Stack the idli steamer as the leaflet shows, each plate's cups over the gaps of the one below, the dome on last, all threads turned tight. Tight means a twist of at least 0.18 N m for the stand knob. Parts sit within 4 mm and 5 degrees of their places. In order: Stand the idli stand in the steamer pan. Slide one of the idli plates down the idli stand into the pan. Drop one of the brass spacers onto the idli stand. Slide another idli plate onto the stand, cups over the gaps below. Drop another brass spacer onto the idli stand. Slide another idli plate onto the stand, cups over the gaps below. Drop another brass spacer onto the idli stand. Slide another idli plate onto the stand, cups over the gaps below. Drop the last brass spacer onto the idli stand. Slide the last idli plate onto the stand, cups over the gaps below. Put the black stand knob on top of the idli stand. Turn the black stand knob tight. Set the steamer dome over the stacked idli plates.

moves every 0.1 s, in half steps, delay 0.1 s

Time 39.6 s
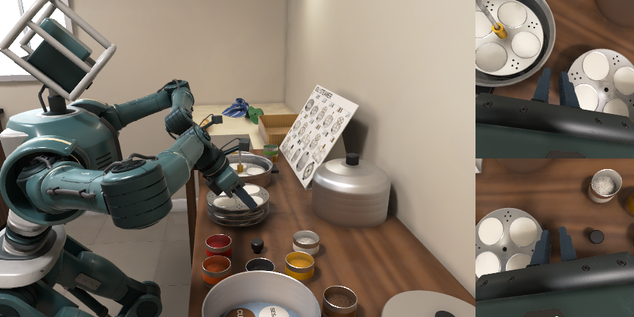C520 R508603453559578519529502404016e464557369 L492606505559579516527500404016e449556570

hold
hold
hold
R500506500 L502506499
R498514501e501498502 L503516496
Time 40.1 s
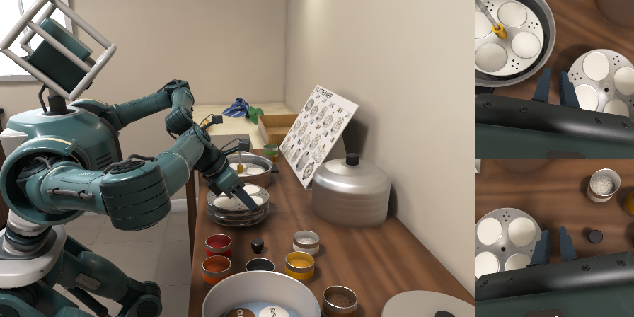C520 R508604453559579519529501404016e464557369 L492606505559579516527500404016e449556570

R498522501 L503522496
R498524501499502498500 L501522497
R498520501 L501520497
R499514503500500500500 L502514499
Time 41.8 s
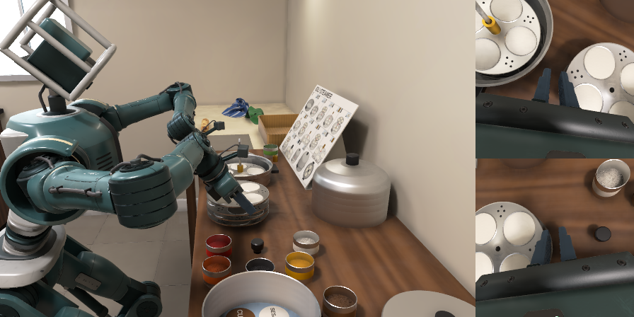C520 R507605457559579518528501404016e467555373 L493607505558580518527501404015e449555569

R503436563502496499500e520454553 L503436554
R503430571 L503430563499498498500
R503428574502496499500 L502430565
R502434577 L501434568498498501500
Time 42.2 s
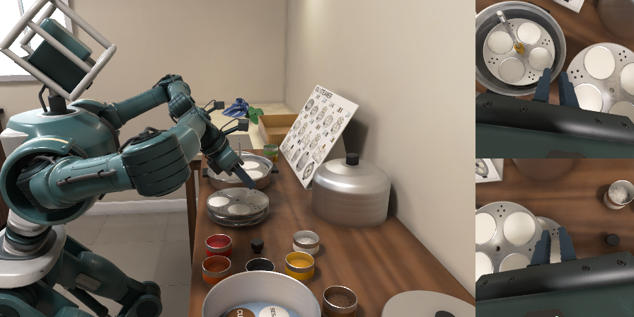C520 R508591469559578519529501404016e471546386 L493593517558579518529501404015e439550580

R502442581500496500500 L502442572
R502458586 L502460577499498498500
R504476592502496499500 L503476583
R503488599e512486587 L504490589e438514549
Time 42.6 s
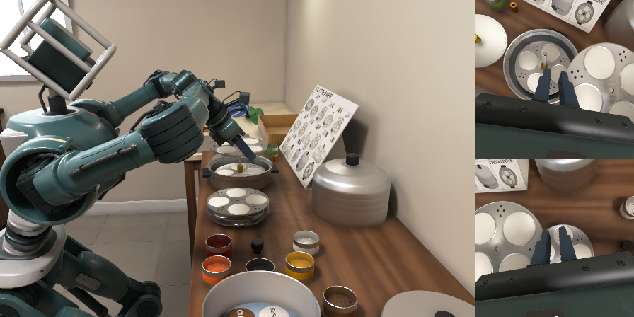C520 R508581486558579519530501405016e475541403 L494583534557580519530501405015e428551591

R502496602503496501500e508488592 L504496592500498500500
R502500598 L502498589
R501502591502496499500 L503502583499498498500
R501508571 L503510563
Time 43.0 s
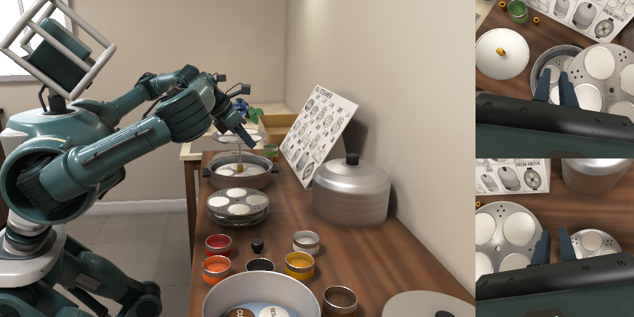C520 R509581507557579520532501405016e476539423 L494583554557580520532501405015e414556600

R499514547 L501516538
R499516526 L502514515
R498512513 L501510502
L501506497
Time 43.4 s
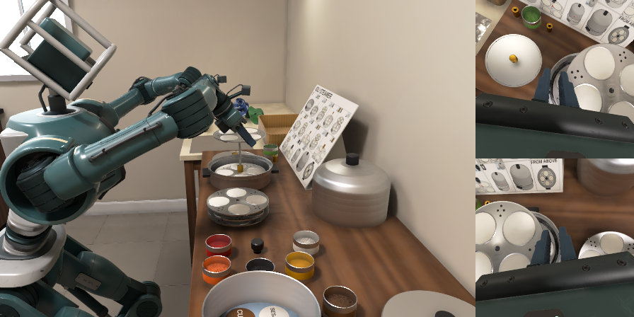C520 R510584515558579521532501405015e476541429 L494586562557580521532501405015e411558602

hold
R497498504
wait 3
L502500495
R497500502 L502502495
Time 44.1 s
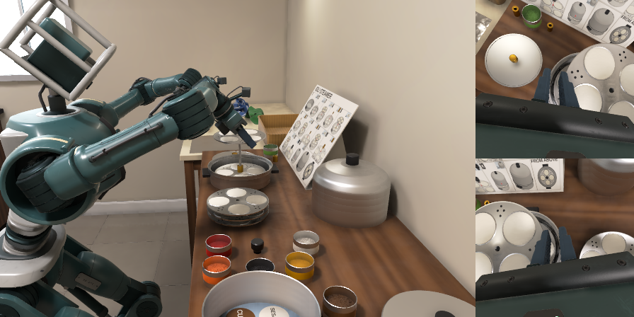C520 R510584515558579521532501405016e476541428 L494586562557579521532501405015e411559602

R497504502 L502504495
R497508504 L502508495
R497510504 L502510495
R497510504 L500510496
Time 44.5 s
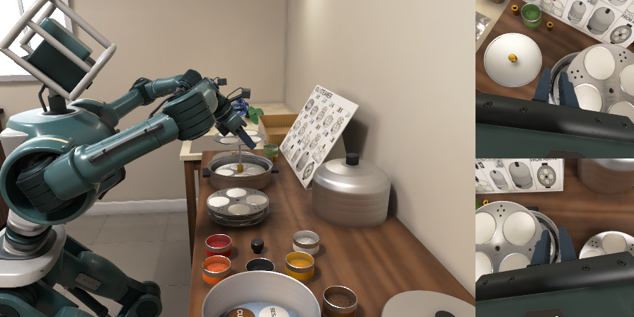C520 R510586515558579521532501405015e476542428 L494588562557579521532501405015e411559602

R497506504503498501500 L500508496
R497504504
hold
hold
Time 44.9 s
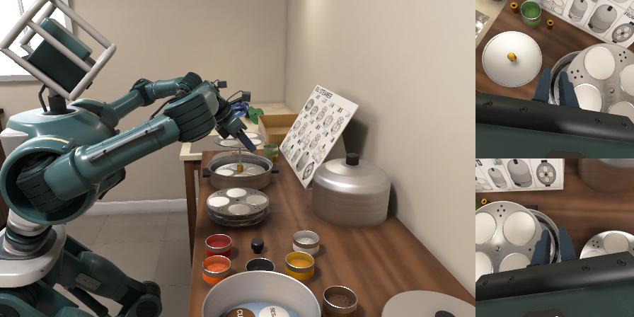C520 R510587515557579521533502405016e477543428 L494589562557580521532501405015e411560602

hold
R497510504 L503512496
R497526504 L503528496
R498548505 L500548496
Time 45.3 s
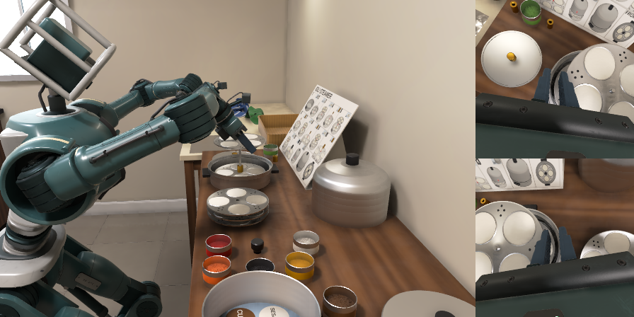C520 R510590515557579521532502405016e477544428 L494592562557580521532501405015e410561603

R498564505 L500564496
R497568504 L501568497
R496562505 L501562497
R496544505 L500546496e498508501
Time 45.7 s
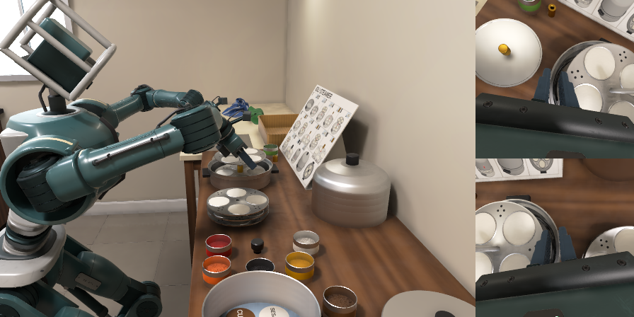C520 R510604515557579521532502405016e480551429 L494606562557580521532501405015e410566604

R497530504e502510503 L500532496
R497518504 L502516495
R497508504 L500510496
R498504501 L501504497
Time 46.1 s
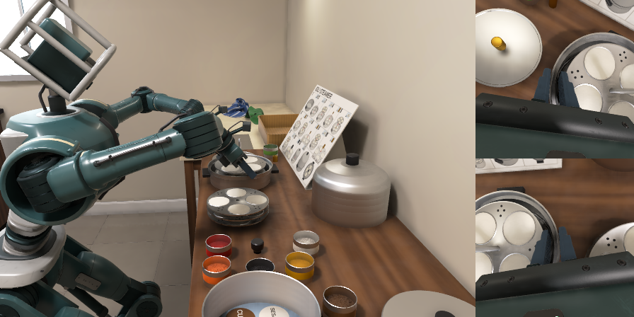C520 R510609515557579521532502405016e480552429 L494611562557580520532501405015e409567604

L500500500
R499498498 L499498503
R501498497
hold
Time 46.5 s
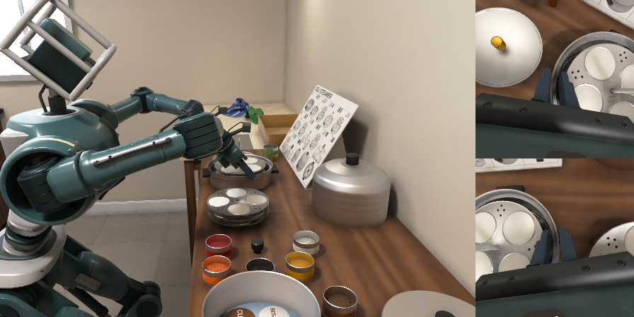C520 R509609515557579522533503406016e480552429 L494611562557579520532501405016e409567604

hold
L499500503
hold
hold
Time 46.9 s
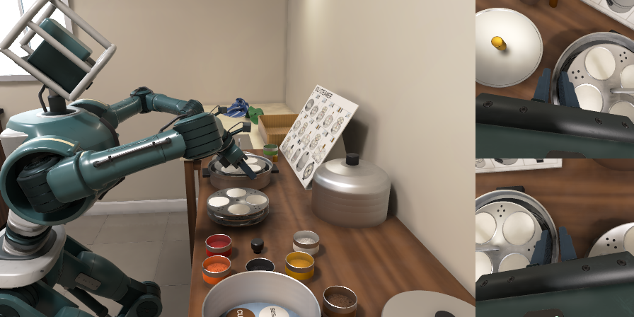C520 R510609514557579522533503406016e480552429 L494611562557579520532501405016e408567604

R501492497 L500492500
R502482495 L501482502
R500472484 L506472506500496500500
R499468470 L515468510502492499500
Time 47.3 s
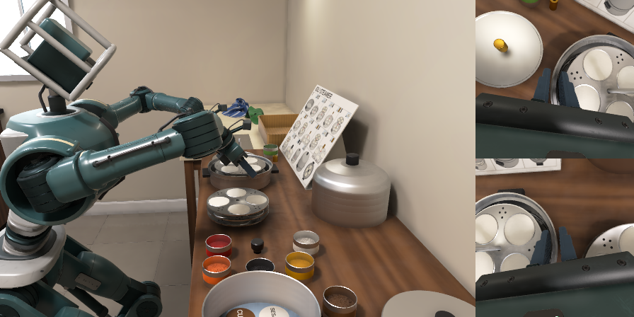C520 R510606513557579522533502406016e480551426 L494608563557579521533500406016e409566604

R497478446 L534474515503486496500
R495494425500502500493 L549484523504478495508
R496504411 L560496526504472495500
R495508404500502500486e489496410 L563502527505470493516
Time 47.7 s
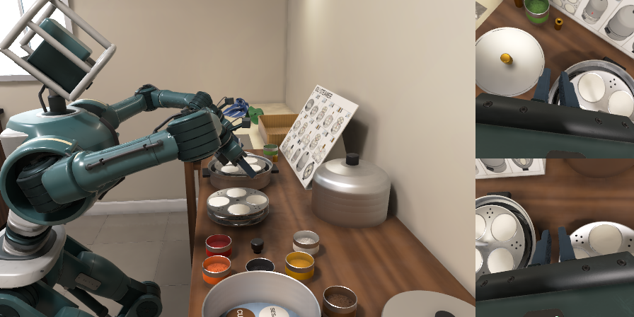C520 R509603497558579522532503405009e479549411 L504604568555577531547502412024e417564600

R494510400498504501500 L566508527505468493500
R495510402 L565510526505468493500
R495510404500502500500 L562516525505470493500
R494510403500502500500 L558522525506470494500e554504458
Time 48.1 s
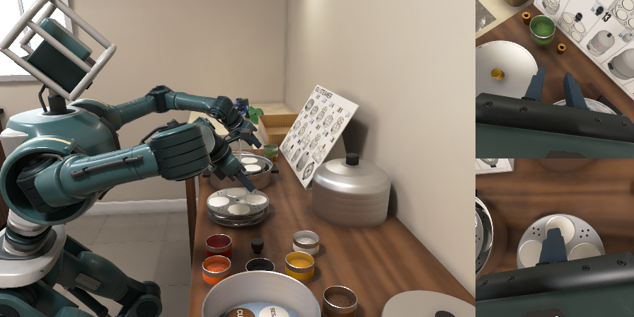C520 R508605476559578521530502405000e475550390 L518607574550573547567502426032e430565592

R495508404497502499500 L558526525504470495500e554504454
R495508413498504501500 L553524521503474494500
R495506438e465506446 L537522516503480494500
R498504460 L522514511503488496500
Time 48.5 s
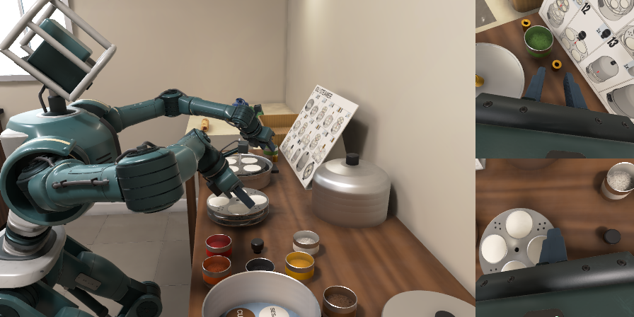C520 R507607457559578519529502404000e466554373 L529612579542569559581502441032e441567583

R498502480 L510506506501494497500
L503504501
hold
hold
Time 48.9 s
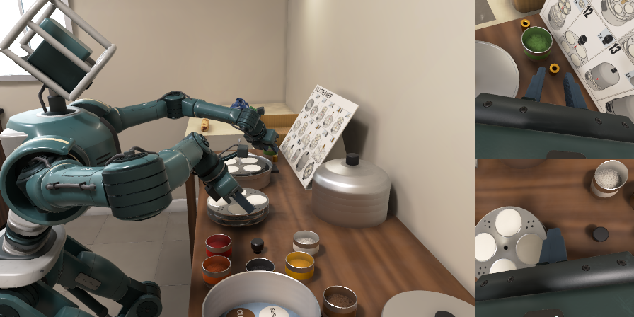C520 R507607455559578519529501404000e464554371 L531613579541569560582501443032e442568582

L503508505
L509518511
L515530519501500502500
L517536522
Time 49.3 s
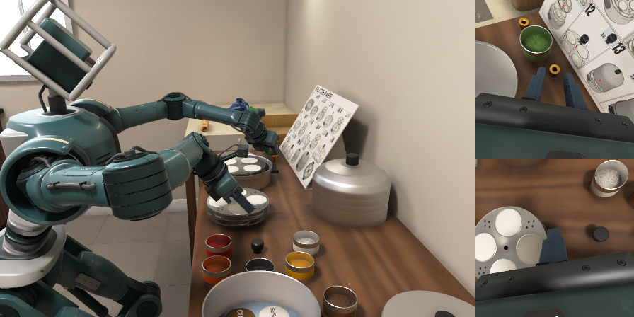C520 R507607455559579519528501404000e464554371 L532617582541569560582501443032e443569581

L514534522
L512526516
L509518511
L506512506
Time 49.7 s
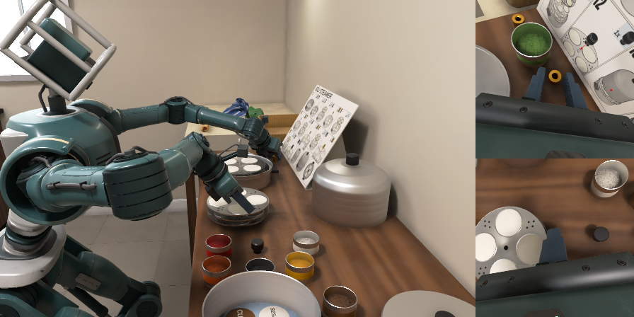C520 R507607455559579519528501404000e464554371 L535623586540569560582502443032e444573580

hold
hold
hold
L500498500499500498480
L498498501
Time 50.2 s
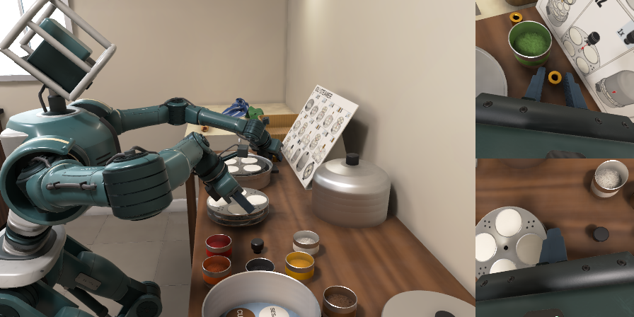C520 R507607455559579519528501404000e464554371 L535623586541569560582501443032e444573580

hold
L500500500
hold
L500498500502502499500
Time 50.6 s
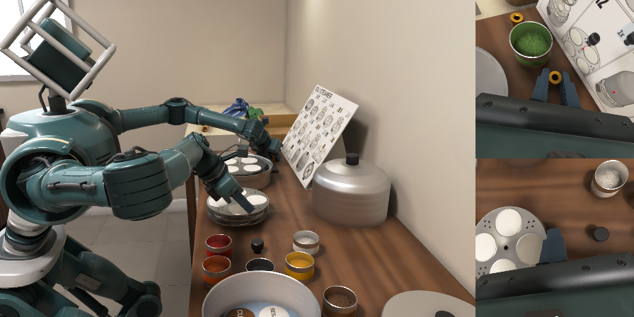C520 R507607455559579519528501404000e464554371 L535623586541569560582501443019e444573580

L499488498502502499492
L496472493500504500500
L487452480500510500500
L478440469500518500500
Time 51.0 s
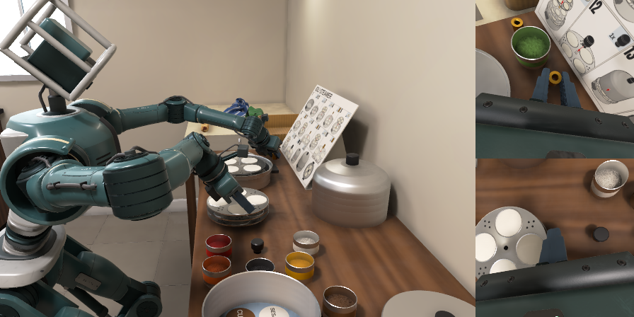C520 R507607455559579519528501404000e464554371 L534617584544568558579501439019e442570583

L468440456500526500500
L462442445500532500500
L460442442501534502500
L460442442499536503500
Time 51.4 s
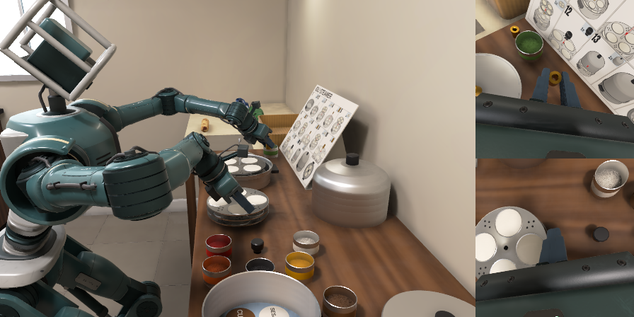C520 R507607455559579519529501404000e464554371 L526604572556568547563501423019e434564590

L460444440498536501500
L460444440500534500500e470472517
L460444440500534500500
L459446438500534500500
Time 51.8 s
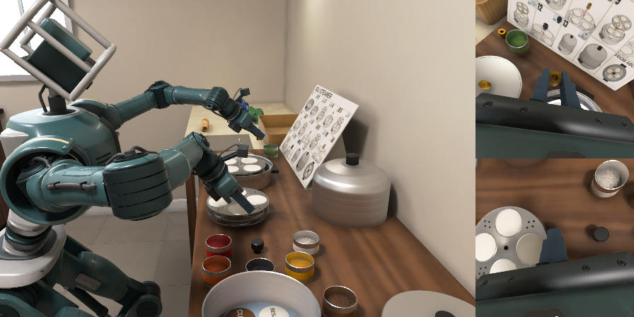C520 R507607455559579519528502404000e464554371 L517591559567568530540501409019e426559594

L455452436500536500500
L453462432500536500500
L452478435498532501500
L457490439498528501500
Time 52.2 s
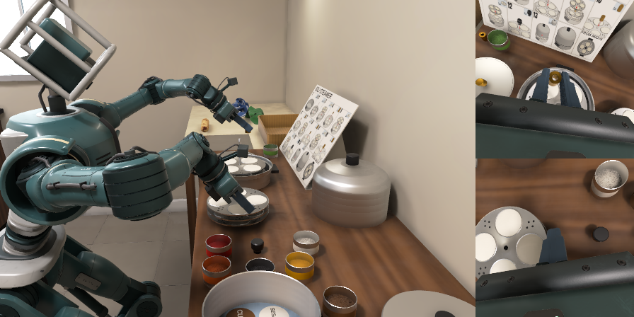C520 R507607455559579519528501404000e464554371 L507583544572568511515500401019e422557596

L470498459500518500500
L482502476501510502500
L494504490
L498502497500502500500
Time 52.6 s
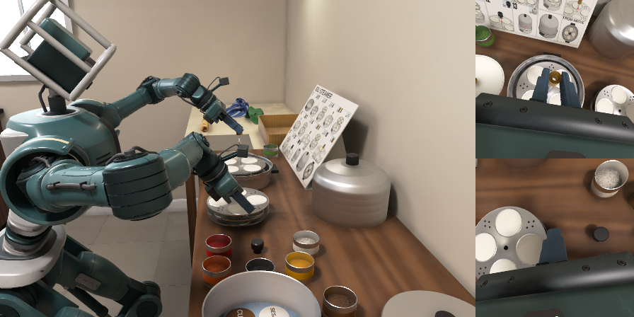C520 R507607455559579519528501404000e464554371 L502582538572569504505500400019e421557597

hold
hold
L503504501
L503508501
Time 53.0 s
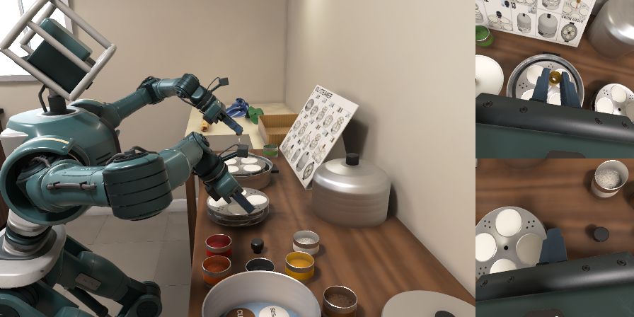C520 R507607455559579519528501404000e464554371 L502583538573569504505500400019e421557597

L503512501
L502516499e498500501
L502530499
L502544499
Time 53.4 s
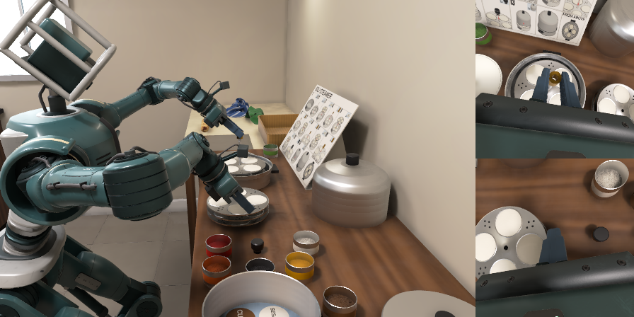C520 R507607455559579519529501404000e464554371 L503587538573569504505500400019e421558597

L501562502
L500578500
L500574500
L500562500
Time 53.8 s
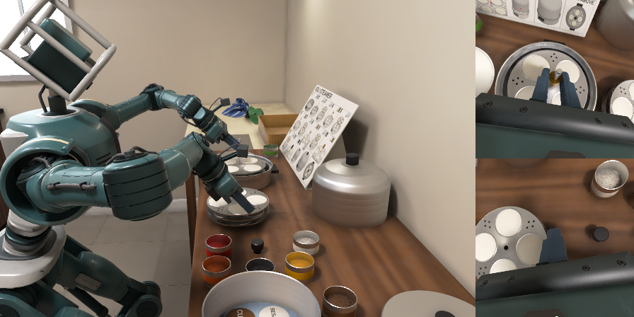C520 R507607455559579519528501404000e464554371 L503602537573569504505500400019e422565598

L500540500e499510503
L500520500500500500512
hold
L500502500
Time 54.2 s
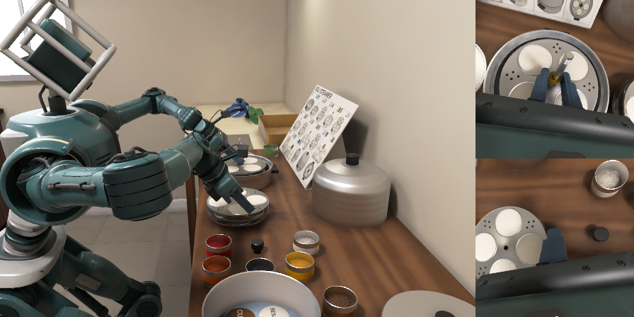C520 R507607455559579519528501404000e464554371 L502608537573569504505500400031e422567598

hold
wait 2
L491492500
L480484497
L469474490500498500500
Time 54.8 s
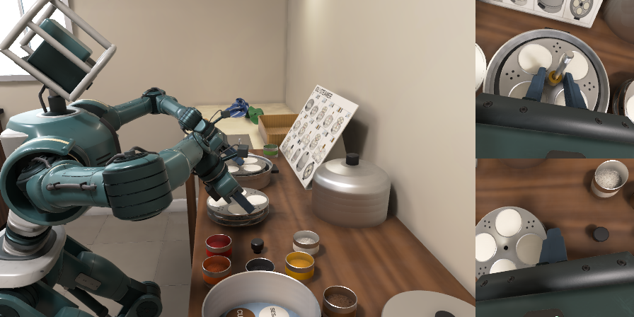C520 R507607455559579519528501404000e464554371 L501607537573569504505500400031e421566599

L462470478499496503500
L469476453499492507500
L480488428499488510490
R502500499 L490500412498486513500e590472427
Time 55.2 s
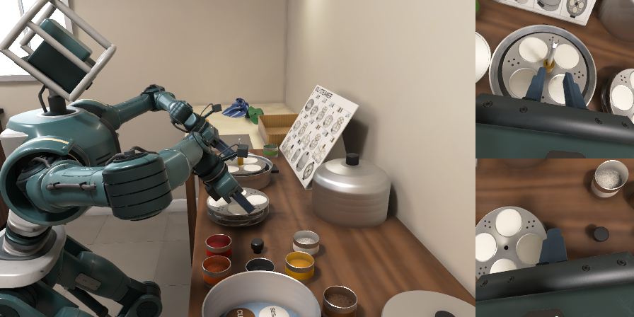C520 R507607455559579519528501404000e464554371 L494602530570571507510500400031e429562593

L493510405498484513482e592476411
L495524409498482513500e585490406
L495534418497484511488e570504412
L497532442498488508500e546508435
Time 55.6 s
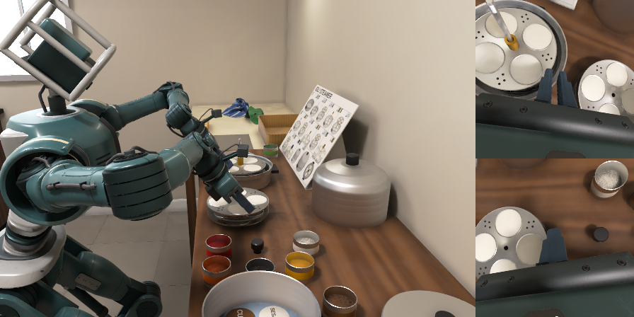C520 R507607454559579519528501404000e464554371 L493605510562577514522500402006e447559574

L498524464498492505500
L499514482
hold
hold
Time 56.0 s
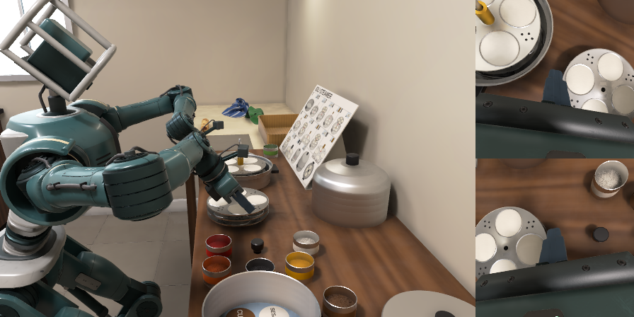C520 R507607455559579519528501404000e464554371 L493609503558580517527500404000e451560568

hold
R499508503 L500506500
R499516503 L502514499
R499522503 L503520496
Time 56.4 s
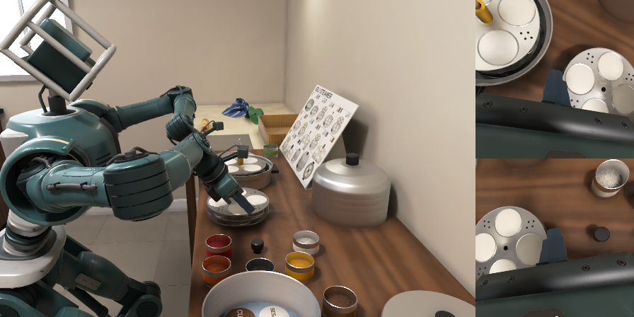C520 R507609455559579519528502404000e465555371 L493611503558579516527500404000e451561568

R497522504 L501522497
R499518503 L499520498
R499514503 L500514500
L502506499
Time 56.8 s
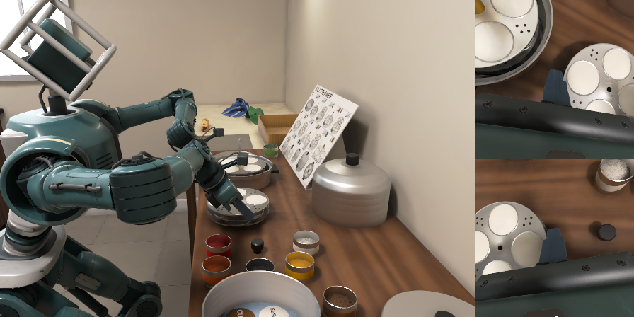C520 R507613456559579519528502404000e466557372 L493615502558579516527500404000e452563567

R500502500
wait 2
R499500503502502499500 L500502496
R497500506 L501502493
R496500509 L502502492503500501500
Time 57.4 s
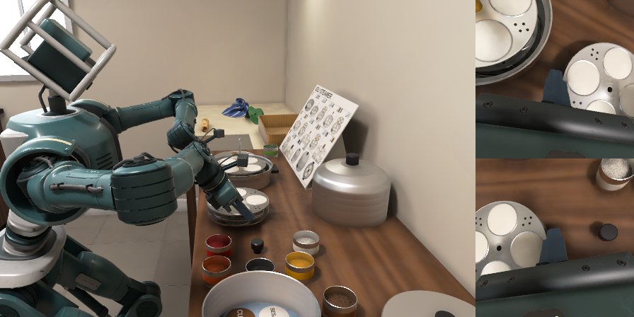C520 R507613456559578519528502404000e467557372 L493615501558579516527500404000e452564567

R498498508 L502500492
R500494504 L502492495
R501484506 L502484499
R500470516 L501470511
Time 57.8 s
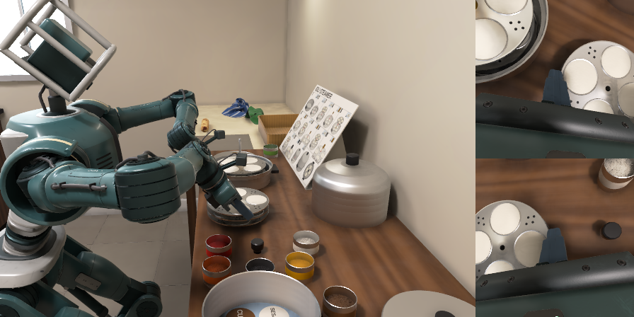C520 R506613457559578518527502404000e467557373 L493615501558580518527502404000e453563565

R499458531500498500500 L500458525
R502448552e518462545 L500448546
R504444569e523456561 L503442563497498499500
R503440579502496499500e522458568 L503440571
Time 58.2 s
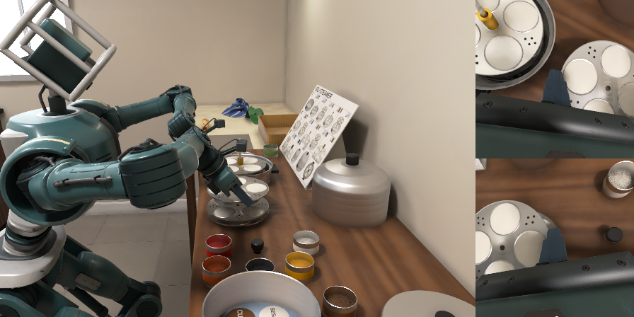C520 R507603465559578518528501404000e471549383 L494605508558579518527501404000e447558574

R502438581 L503440574
R502438581502496499500 L503440574500498500500
R503440583 L502438577
R503440583502496499500 L501440575
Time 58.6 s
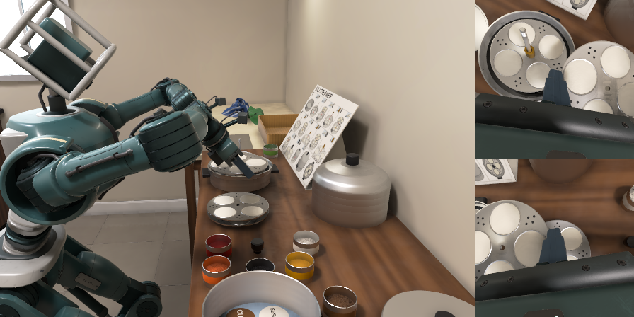C520 R507590482559578519530501404000e474542398 L494593525557580519529501404000e435555586

R503442583 L501442575499498498500
R503452588502496499500e499474581 L504454580e444494539
R503468590e497480584 L505468582e444502539
R503488590500496500500 L503488583500498500500e445514538
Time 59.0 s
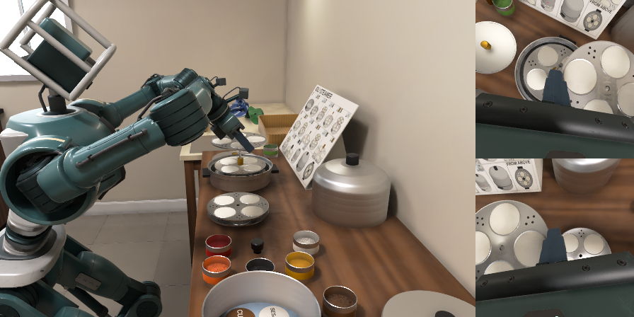C520 R508580499559578520531501405000e474537416 L495582543558579519531501405000e423554595

R503504588 L502504581e448520534
R501516568 L502516561
R499520544 L501520538
R498518522 L502518515
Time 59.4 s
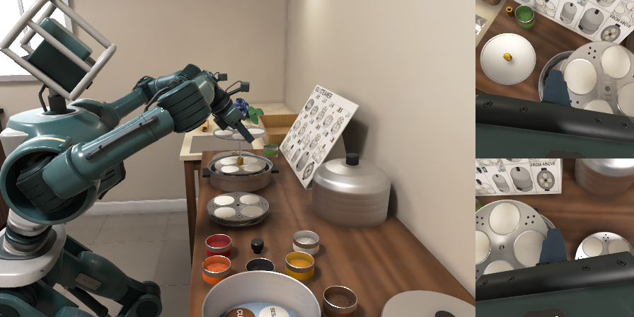C520 R509582515558579520532501405000e474538430 L495584558557580520532501405000e414559601

R499514510 L502512503
L501506497
R497500504503498501500
hold
